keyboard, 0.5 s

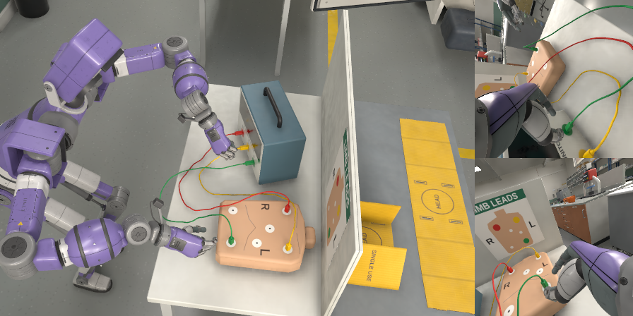R -28 1191 705, 53 61 59, 74 1 -67, 16, tips 16 25 124, 15 69 125, 6 43 74, -10 41 65. L 35 1221 1060, 55 76 35, -25 -25 93, 16, tips 15 -25 124, 15 -69 125, 7 -44 74, -10 -40 66. Base. Camera 1353, 4 77 64, 100 -5 0

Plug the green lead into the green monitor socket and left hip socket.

R> a17 r20 w2 L> a17 r20 w3
